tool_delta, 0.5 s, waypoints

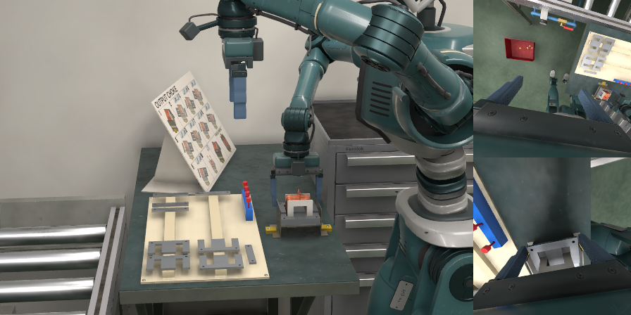R 142 732 1864, 0 100 -7, 100 0 8, 101. L -2 346 1354, 0 100 0, -7 0 100, 110. Base. Camera 788, 0 31 95, 100 1 0

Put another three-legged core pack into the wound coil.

R518500500500500500500 L500500500 B499500500
